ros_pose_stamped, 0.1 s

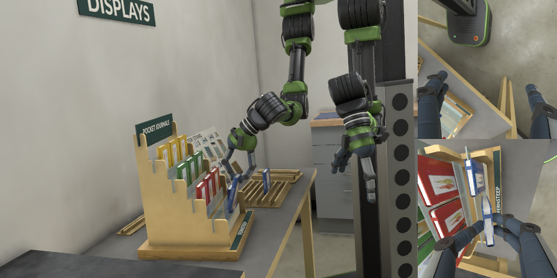R 520 209 196, 24 -4 -97, -87 44 -23, 9, tips 0 -12 144, 12 14 146, -12 14 146. L 282 463 206, 0 -26 -97, -1 97 -26, 126, tips 0 75 145, 12 -74 147, -12 -74 147. Base. Camera 793 1304 504, -18 -97 -16, -97 20 -11
right_pose: {position: {x: 0.5196, y: 0.2091, z: 0.1960}, orientation: {x: -0.524, y: 0.843, z: -0.080, w: 0.091}}
right_gripper: {position: 0.0094}
right_thumb: {thumb_x: 0.0000, thumb_y: -0.0122, thumb_z: 0.1445}
right_index: {index_x: 0.0115, index_y: 0.0143, index_z: 0.1461}
right_middle: {middle_x: -0.0115, middle_y: 0.0144, middle_z: 0.1460}
left_pose: {position: {x: 0.2817, y: 0.4630, z: 0.2056}, orientation: {x: -0.003, y: 0.991, z: -0.132, w: 0.001}}
left_gripper: {position: 0.1261}
left_thumb: {thumb_x: 0.0000, thumb_y: 0.0752, thumb_z: 0.1454}
left_index: {index_x: 0.0115, index_y: -0.0741, index_z: 0.1465}
left_middle: {middle_x: -0.0115, middle_y: -0.0741, middle_z: 0.1465}
base: {forward: 0.0000, left: 0.0000, turn_left: 0.000}

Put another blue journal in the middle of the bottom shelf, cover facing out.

right_pose: {position: {x: 0.5216, y: 0.2092, z: 0.1946}, orientation: {x: -0.525, y: 0.842, z: -0.080, w: 0.095}}
right_gripper: {position: 0.0000}
right_thumb: {thumb_x: 0.0000, thumb_y: -0.0036, thumb_z: 0.1405}
right_index: {index_x: 0.0115, index_y: 0.0074, index_z: 0.1436}
right_middle: {middle_x: -0.0115, middle_y: 0.0071, middle_z: 0.1435}
left_pose: {position: {x: 0.2813, y: 0.4627, z: 0.2059}, orientation: {x: -0.003, y: 0.991, z: -0.132, w: 0.001}}
base: {forward: 0.0001, left: 0.0001, turn_left: 0.000}
